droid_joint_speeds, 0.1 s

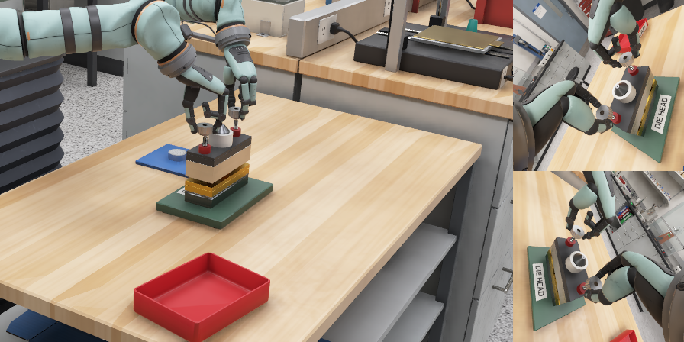R joints 62 31 -47 73 76 -70 27, 609 -76 157, 0 0 -100, 80 60 0, 12, tips 12 21 105, 13 54 105, 6 36 59. L joints 59 19 -37 70 62 -80 36, 612 35 157, 0 0 -100, -86 50 0, 12, tips 12 -20 104, 13 -53 105, 6 -36 58. Torso joints 309. Base. Camera 1242 -1230 619, -39 84 -38, 89 45 8

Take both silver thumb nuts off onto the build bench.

[0.03, 0.12, 0.05, 0.08, 0.13, -0.10, 0.00, 1.00, 0.000, 0.000, 0.000, 0.000, 0.000, 0.000, 0.000, 0.000, 0.000, 0.00, 0.12, 0.07, 0.15, 0.13, -0.15, 0.03, 1.00, 0.000, 0.000, 0.000, 0.000, 0.000, 0.000, 0.000, -0.001, -0.015, 0.000, 0.000, 0.000, 0.00]
